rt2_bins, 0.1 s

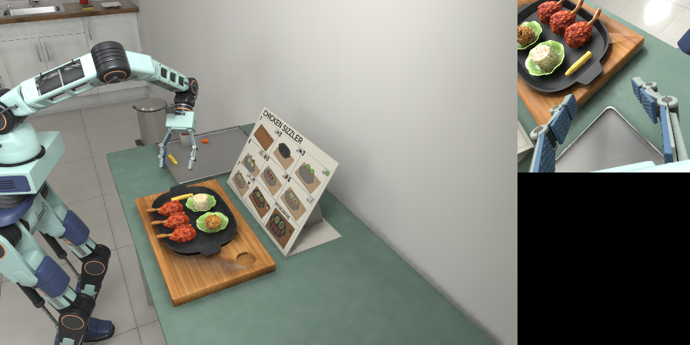R 498 62 90, -14 -68 -72, -98 19 0, 86. Base. Camera 697 -1158 807, 6 85 -53, 100 -7 -1

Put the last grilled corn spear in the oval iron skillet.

0 126 143 128 131 127 107 97 128 128 128
